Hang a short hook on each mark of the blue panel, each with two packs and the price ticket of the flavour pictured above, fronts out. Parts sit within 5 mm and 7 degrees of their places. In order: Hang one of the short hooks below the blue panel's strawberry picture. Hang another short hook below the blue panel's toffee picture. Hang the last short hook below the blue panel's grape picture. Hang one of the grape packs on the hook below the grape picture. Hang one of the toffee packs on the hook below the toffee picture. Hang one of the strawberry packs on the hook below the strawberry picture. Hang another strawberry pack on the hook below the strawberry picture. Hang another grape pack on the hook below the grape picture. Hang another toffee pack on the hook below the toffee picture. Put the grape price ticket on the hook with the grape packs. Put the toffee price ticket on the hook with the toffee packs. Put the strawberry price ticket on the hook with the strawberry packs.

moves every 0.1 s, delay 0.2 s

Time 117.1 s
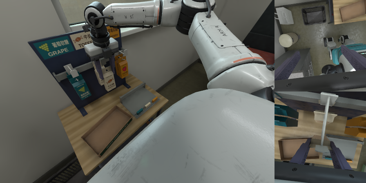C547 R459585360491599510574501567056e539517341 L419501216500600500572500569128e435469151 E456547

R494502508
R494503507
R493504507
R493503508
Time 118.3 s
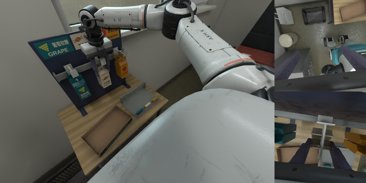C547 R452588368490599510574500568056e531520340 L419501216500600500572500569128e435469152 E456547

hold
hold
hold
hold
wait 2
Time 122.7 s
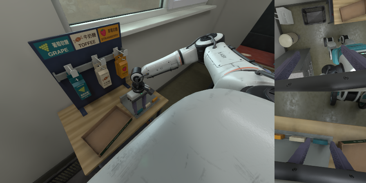C547 R505645343506600493425500434061e566542342 L419501216500600500572500569128e435469152 E456547

R500512500
R500507500
hold
hold
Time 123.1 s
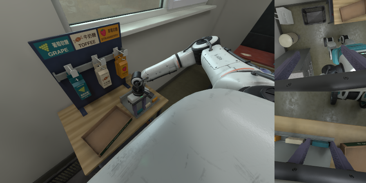C547 R505650343506600492425500434061e564544342 L419501216500600500572500569128e435469152 E456547

R500500500500500500497
R500500500500500500496
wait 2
R500500500500500500497
hold
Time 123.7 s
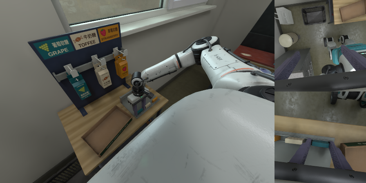C547 R505650343506600493425500434057e564544342 L419501216500600500572500569128e435469152 E456547

R500500500500500500497
hold
R500500500500500500497
hold
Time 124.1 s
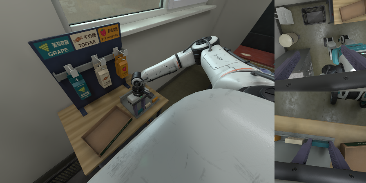C547 R505650343506600493425500434051e564544342 L419501216500600500572500569128e435469152 E456547

R500500500500500500497
hold
hold
R500500500500500500496
R500500500500500500508
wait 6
R500491500500500499500
R500481500
R499473500
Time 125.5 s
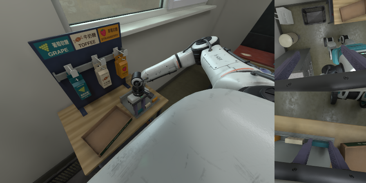C547 R505649343507599493425500434048e565544342 L419501216500600500572500569128e435469151 E456547

R500467499499500500500e508485499
R499458499499501500500
R496451499499505499500
R488449495500519499500
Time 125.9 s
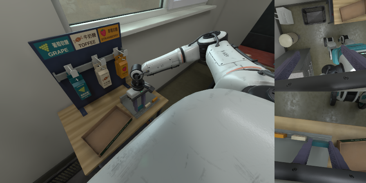C547 R504635343506599492424500434048e569538341 L419501216500600500572500569128e435469151 E456547

R478451491500533499500
R471457489499542500500
R468462488499547500500e485485503
R468464488499550500500e484482502
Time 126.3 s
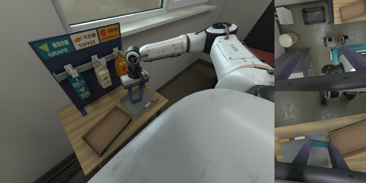C547 R496613340503599490404500472048e567532341 L419501216500600500572500569128e435470152 E456547

R467464488499550500500
R467464488499550500500
R467464488500550500500
R467464489500550501500
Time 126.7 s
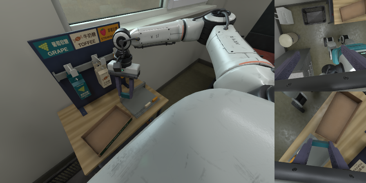C547 R482597334496599489411501545048e560524342 L419500216500600500572500569128e435469152 E456547

R468464490500550501500
R468464490500550501500e475474496
R468465489500550501500e472471493
R468465490500550501500e470471490
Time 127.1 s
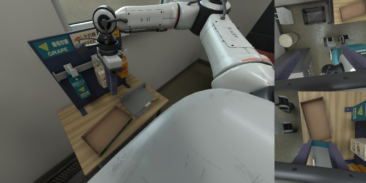C547 R468581329489599496465500594048e550515341 L419500216500600500572500569128e435469152 E456547

R469465490500550501500e468471487
R469463490500550501500
R469465493500548501500
R465472506500538501500
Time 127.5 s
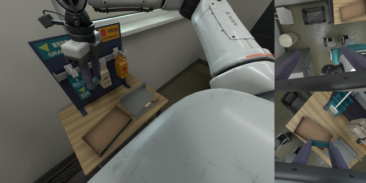C547 R454566325489599505539500592048e536503335 L419501216500600500572500569128e435470151 E456547

R463480518500526500500
R471489521500514500500
R482496517
R492499510
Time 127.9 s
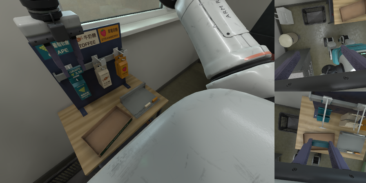C547 R440557330492599509573500568048e520498328 L419501216500600500572500569128e435470151 E456547

hold
hold
hold
R496501506
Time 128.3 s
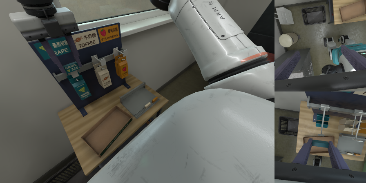C547 R438556332491599509573500568048e518499328 L419501216500600500572500569128e435470151 E456547

R492502511
R492505510
R494507507501500500500
R497509503
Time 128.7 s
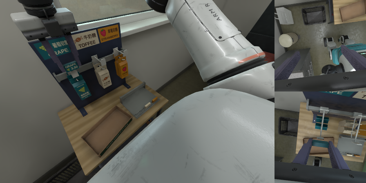C547 R435557336491599509573500568048e516500327 L419501216500600500572500569128e435470151 E456547

R499510501
R499511500
R499512501
R499511501
